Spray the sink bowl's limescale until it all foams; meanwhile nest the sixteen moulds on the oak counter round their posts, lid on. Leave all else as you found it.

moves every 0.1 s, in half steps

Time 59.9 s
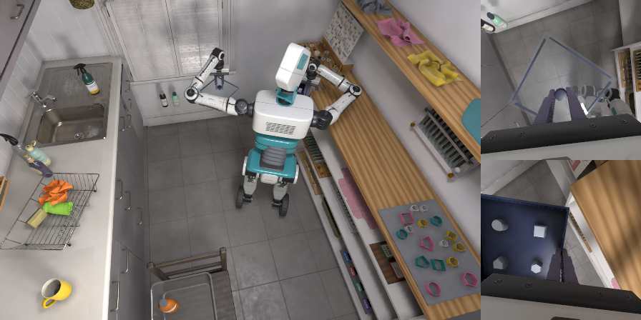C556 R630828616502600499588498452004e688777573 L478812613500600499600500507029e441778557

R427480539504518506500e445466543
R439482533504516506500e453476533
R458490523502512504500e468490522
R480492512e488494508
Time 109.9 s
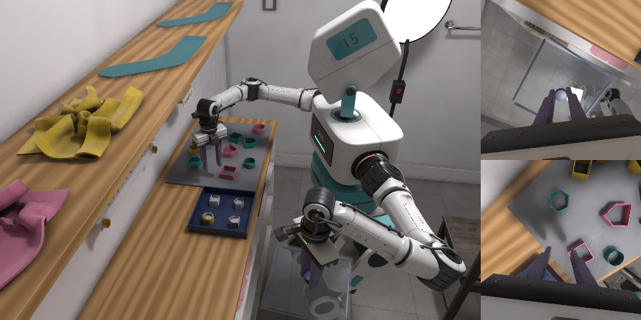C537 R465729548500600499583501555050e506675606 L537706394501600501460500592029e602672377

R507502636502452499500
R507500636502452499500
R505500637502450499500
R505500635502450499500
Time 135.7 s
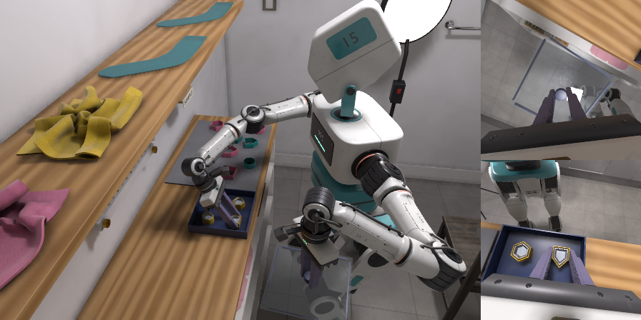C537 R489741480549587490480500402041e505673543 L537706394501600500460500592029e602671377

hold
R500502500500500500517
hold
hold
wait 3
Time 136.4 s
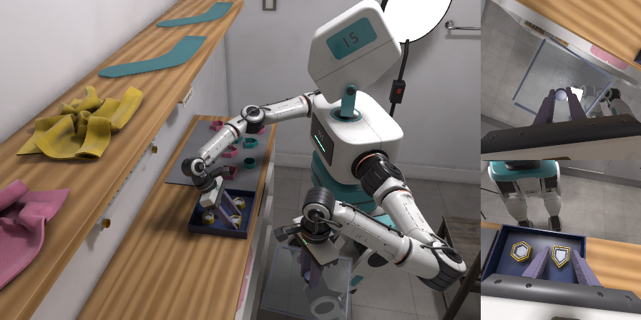C537 R489741480549587490480500402058e505673543 L537706394501600500460500592029e602671377

R501480502
R502446504
R499434524502502504500e490444539
R499450559503504507500
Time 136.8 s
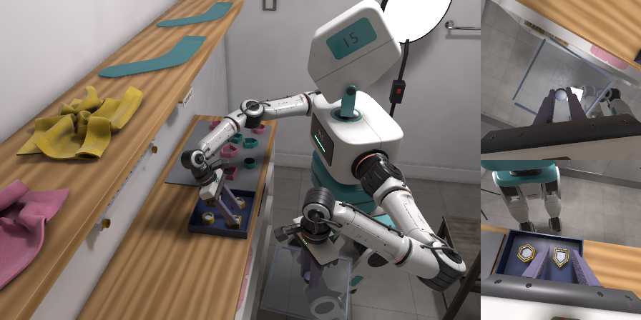C537 R489732482548587490480500402058e504667547 L537706394501600500460500592029e602671377

R499468585501506508500
R498480605502508510500
R500492624503508512500
R502500634505508513500
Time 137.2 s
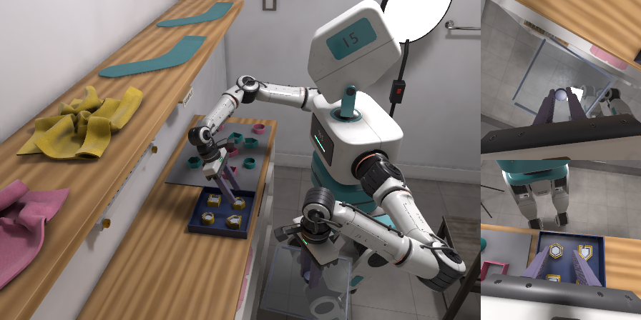C537 R489728504539591489474500403058e501656575 L537706394501600501460500592029e602672377

R501502636505508513500
R501502636505508513500
R501502636505508513500e548482619
R500502639505508513500e555488609
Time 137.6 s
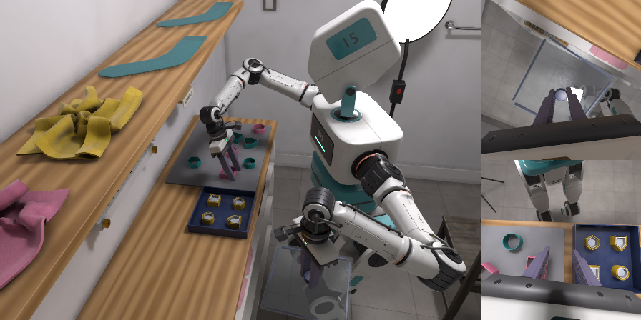C537 R489728533528595489467499405058e509651603 L537706394501600501460500592029e602672377

R500502639508508514500
R500502639508510514500
R499502637508510514500
R498502640509508511500
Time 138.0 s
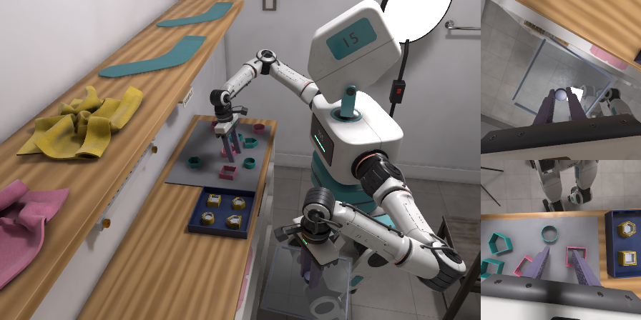C537 R488728560518598491461499408058e525653626 L537706394501600501460500592029e602672377

R498502640509508511500e581528574
R498500640510508513500e584534567
R498500640510508513500e583546558
R500506630509508511500e576550546
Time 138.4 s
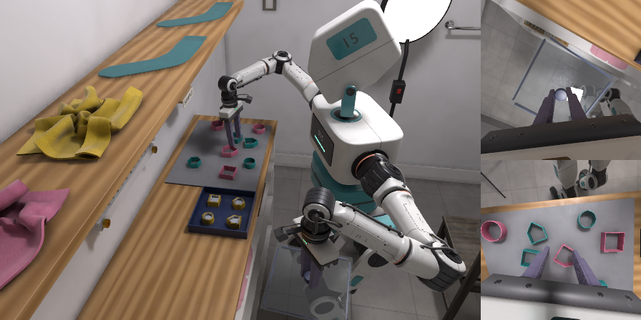C537 R488728589508600495455499410058e543662642 L537706394501600501460500592029e602672377

R499512616508508510500
R499514590508506508500
R498514562507504506500
R499510533
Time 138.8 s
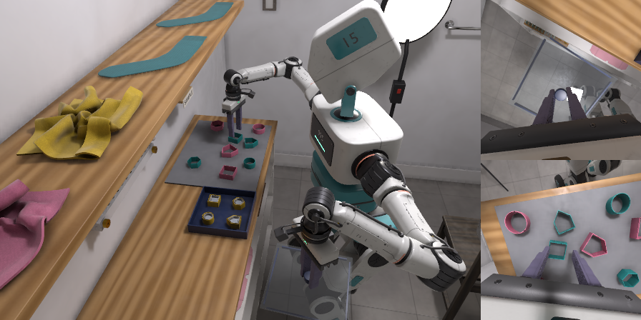C537 R488731612500600499451499413058e555670647 L537706394501600500460500592029e602671377

R499504513
hold
hold
hold
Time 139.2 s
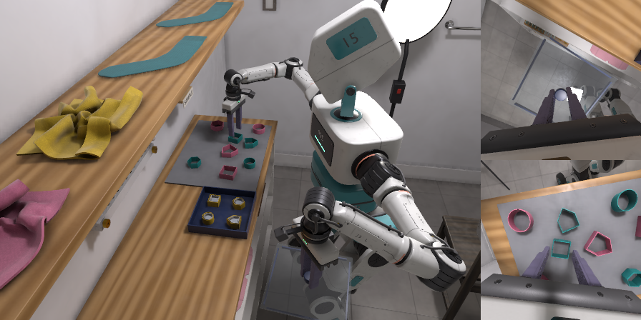C537 R488732614500600500450500413058e555671647 L537706394501600500460500592029e602671377

R499520503
R499540503500502500500
R499546503
R500536500
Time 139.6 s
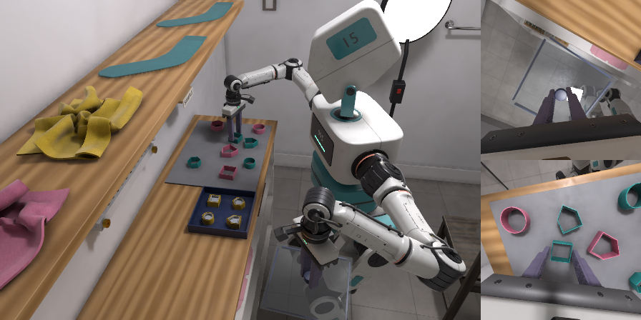C537 R488740614500600500450500414058e555672647 L537706394501600500460500592029e602671377

R500520500
hold
R500502500
hold
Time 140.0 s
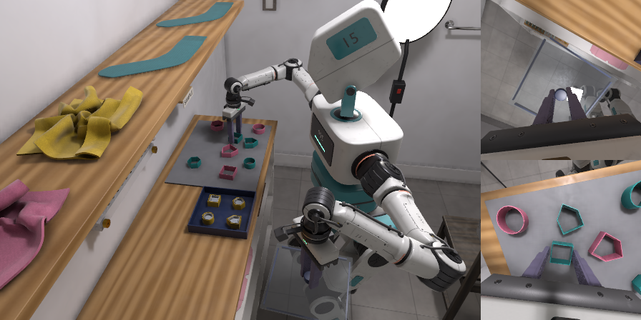C537 R488741614500600500450500414058e555672648 L537706394501600500460500592029e602671377

hold
hold
R500500500500500500489
hold
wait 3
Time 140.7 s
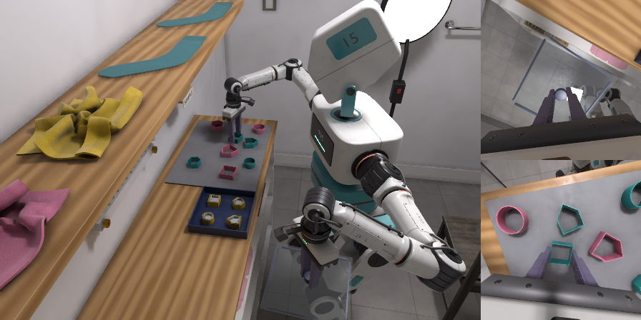C537 R488741614500600500450500414050e555672648 L537706394501600500460500592029e602671377

hold
R500482500
R499452498500500500496
R495438472500498500500
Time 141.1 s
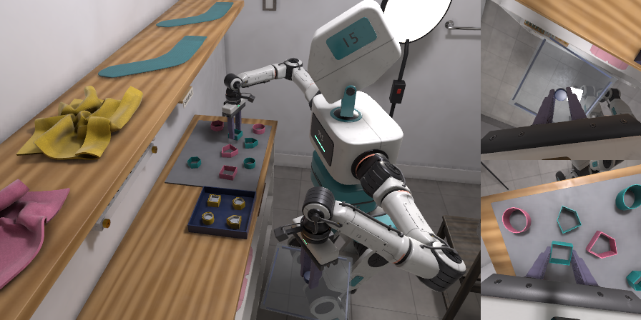C537 R487735613499600500450500414050e555672648 L537706394501600500460500592029e602671377

R487444427500494500500
R479462394501490497500
R478484381499488498500
R477496377498488501500
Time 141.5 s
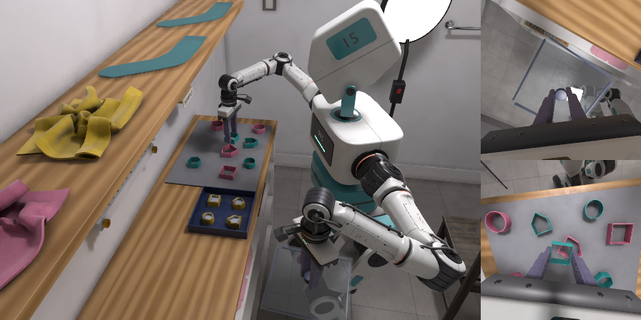C537 R483728591501600501456501410050e542662641 L537706394501600500460500592029e602671377

R477500377498490501500
R476500376498490501500
R476502376498488501500
R476502376498488501500e428470415
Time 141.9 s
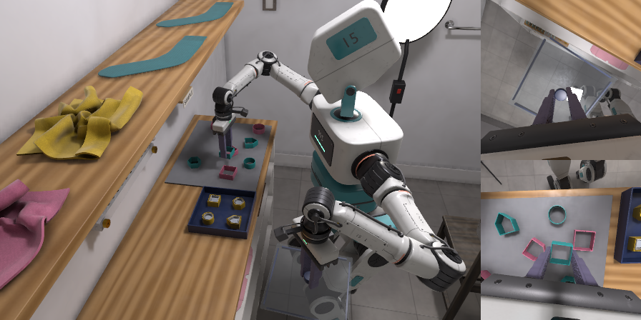C537 R478728564500600501464501407050e524655626 L537706394501600500460500592029e602671377

R474500376498490501500e433474409
R475500378498490501500e441482406
R477500377498490501500
R477500377498488501500
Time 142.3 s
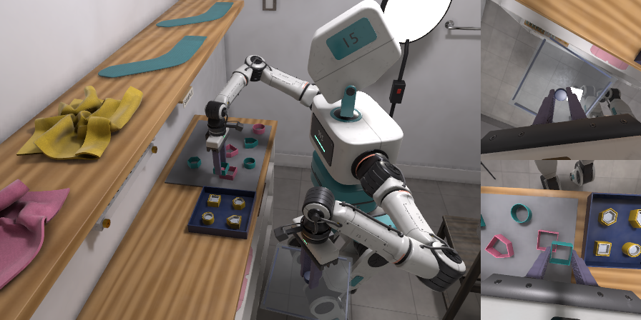C537 R473728536501600501472501404050e510650604 L537706394501600500460500592029e602671377

R477500377498488501500
R477504388498490501500
R479512405498492501500
R484516426499494503500
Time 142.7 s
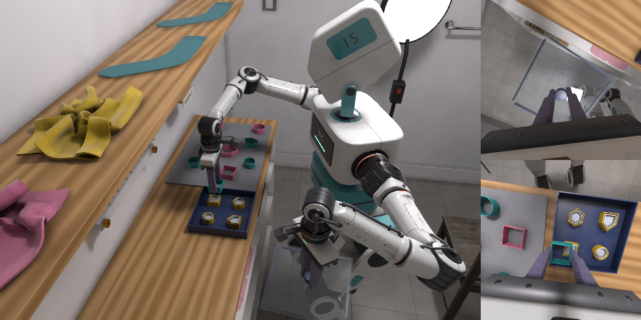C537 R469730513501600501479501402050e503652581 L537706394501600500460500592029e602671377

R487514449499496503500
R492510471
R498504490498498501500
R500502500
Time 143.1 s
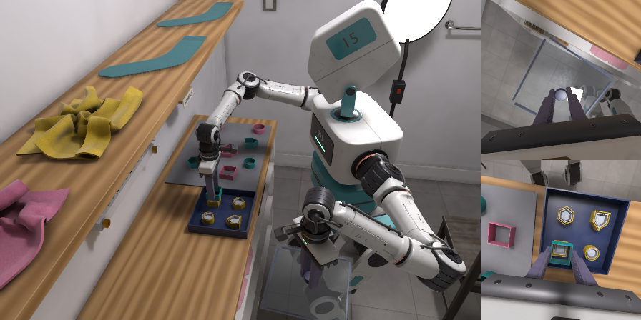C537 R468732508500600500480500402050e502655574 L537706394501600500460500592029e602671377

hold
hold
hold
R497514503
R495528504
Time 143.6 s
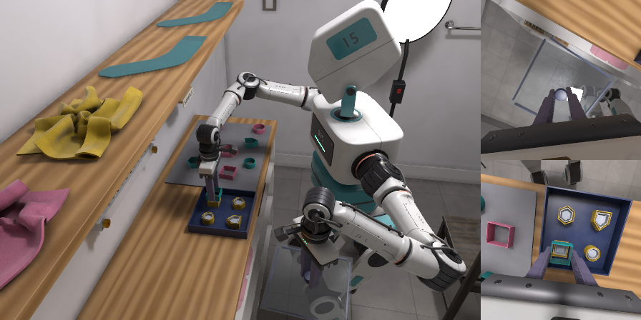C537 R468734508501600500481500402050e502655574 L537706394501600500460500592029e602671377

R497534503
R498532501
R500530500
R500528500
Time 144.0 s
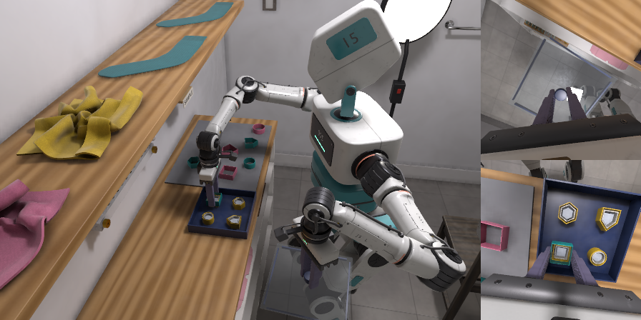C537 R467740508501600500480500402050e501659574 L537706394501600500460500592029e602672377

R500516500
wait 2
R500502500500500500510
R500502500500500500509
hold
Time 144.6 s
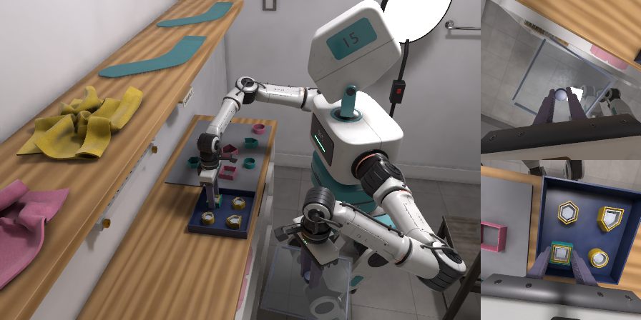C537 R467742508500600500480500402050e501660574 L537706394501600500460500592029e602671377

hold
hold
hold
R501480502
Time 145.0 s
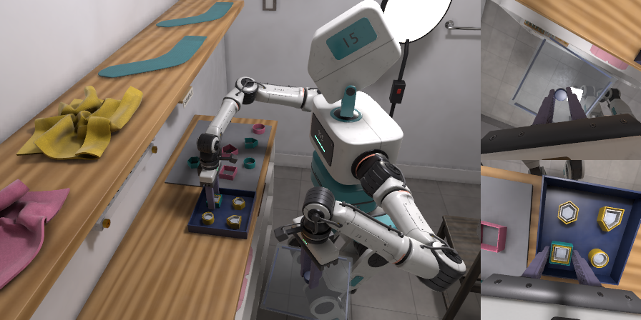C537 R467742508500600500481500402059e500660574 L537706394501600500460500592029e602672377

R502448504
R512432528
R528440573500494500500e520454578
R541462609500492500500
